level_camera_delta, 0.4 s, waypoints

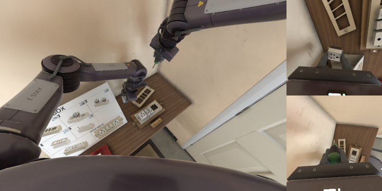R 75 406 488, -11 89 44, 77 36 -53, 29. L -110 669 422, -33 93 16, 33 27 -90, 41. Base. Head 4 57. Camera 774, 0 84 55, 100 0 0

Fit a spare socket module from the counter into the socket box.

R500500500500500500471 L534496494517429473491 B500500500
